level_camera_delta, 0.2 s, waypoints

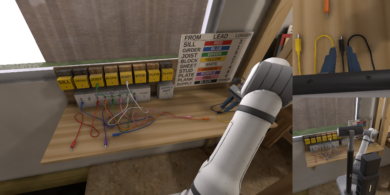R 423 475 517, -49 87 -8, -18 -1 98, 20. Base. Head -9 38. Camera 512, 0 61 79, 100 0 0

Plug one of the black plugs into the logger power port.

R489518498500501500499 B500500500
